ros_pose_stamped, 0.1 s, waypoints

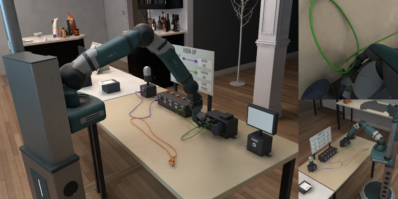R 616 -300 41, 28 -71 -64, 17 70 -70, 1, tips 18 35 107, 18 57 109, 7 45 63. Base. Camera -491 -945 672, 68 65 -35, 67 -74 -6
pose: {position: {x: 0.6163, y: -0.3000, z: 0.0408}, orientation: {x: 0.023, y: 0.907, z: -0.389, w: 0.162}}
gripper: {position: 0.0009}
thumb: {thumb_x: 0.0184, thumb_y: 0.0348, thumb_z: 0.1069}
index: {index_x: 0.0183, index_y: 0.0568, index_z: 0.1087}
middle: {middle_x: 0.0067, middle_y: 0.0447, middle_z: 0.0632}
base: {forward: 0.0000, left: 0.0000, turn_left: 0.000}

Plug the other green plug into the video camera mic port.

pose: {position: {x: 0.6193, y: -0.3013, z: 0.0424}, orientation: {x: 0.022, y: 0.905, z: -0.390, w: 0.168}}
gripper: {position: 0.0000}
thumb: {thumb_x: 0.0203, thumb_y: 0.0567, thumb_z: 0.0923}
index: {index_x: 0.0233, index_y: 0.0358, index_z: 0.0937}
